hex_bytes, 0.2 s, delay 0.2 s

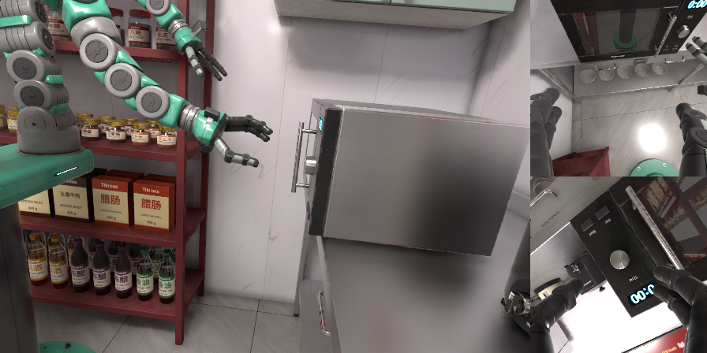R -3 137 690, 95 29 -9, 23 -50 84, 79, tips 0 -49 145, 12 47 146, -12 47 146. L -165 -14 1004, 66 73 -17, -26 2 -96, 126, tips 0 75 145, 12 -74 147, -12 -74 147. Camera 1123, 2 28 96, 100 -9 0

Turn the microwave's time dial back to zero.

7FB7F17F9800800800600800800800800800800800800800801801800800800800000800800800800800800800800800
